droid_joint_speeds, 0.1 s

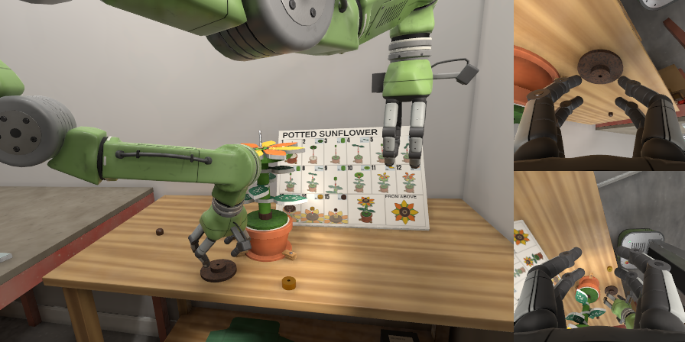R joints 20 -25 90 42 129 136 -71, 456 -337 279, 0 0 -100, -100 1 0, 49, tips 18 -33 147, 18 32 147, -18 32 146, -18 -32 147. L joints -48 -9 35 53 6 -109 56, 391 27 56, 25 43 -87, -87 50 0, 52, tips 18 34 147, 18 -34 146, -18 -34 146, -18 34 147. Torso joints 823. Base. Camera -102 -366 402, 84 47 -26, 47 -88 -7

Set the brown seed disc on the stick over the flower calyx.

[0.00, -0.01, 0.00, 0.00, 0.00, 0.00, 0.00, 0.61, 0.000, 0.000, 0.000, 0.000, 0.000, 0.000, 0.000, 0.000, 0.000, 0.000, 0.000, 0.000, 0.13, 0.09, -0.17, -0.11, -0.18, 0.31, -0.16, 0.59, 0.000, 0.000, 0.000, 0.000, 0.000, 0.000, 0.000, 0.000, 0.000, 0.000, 0.000, 0.000, 0.000, 0.000, 0.000, 0.00]
